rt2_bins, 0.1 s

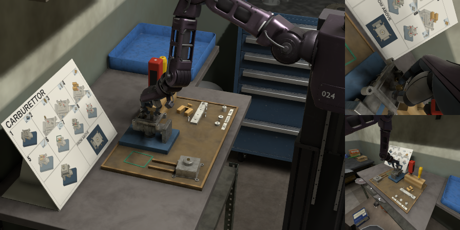R 111 -576 1022, -30 -5 -95, 12 -99 2, 7, tips 13 25 105, 12 54 106, 5 37 63, -8 33 56, -18 33 51. Base. Camera 1548 127 2002, -78 -34 -53, -41 91 1

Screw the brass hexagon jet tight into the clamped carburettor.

0 128 128 128 127 134 141 233 128 128 128 128 128 128 128 128 128 128 128 128 128 128 128 128 128 128
